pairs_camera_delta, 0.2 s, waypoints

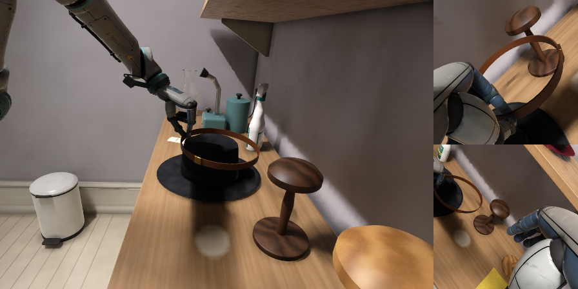R -211 -169 237, -8 91 40, 90 -11 42, 93, tips 15 -10 122, 21 103 119, 4 105 123, -13 105 119, -28 101 98. L -88 -29 675, 8 96 27, -97 2 22, 0, tips 16 -46 119, 17 -59 121, 5 -30 74, -8 -26 68, -19 -29 65. Camera 1249, 8 -91 -40

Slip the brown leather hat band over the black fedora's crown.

R: position x=+0 y=+0 z=+0 | L: position x=-12 y=-9 z=+18 rotation rx=+0.7 ry=-8.0 rz=-3.5 thumb thumb_x=+2 thumb_y=-17 thumb_z=-8 index index_x=+3 index_y=+19 index_z=-7 middle middle_x=+0 middle_y=+1 middle_z=+0 ring ring_x=+0 ring_y=+0 ring_z=+1 little little_x=+2 little_y=+0 little_z=+0
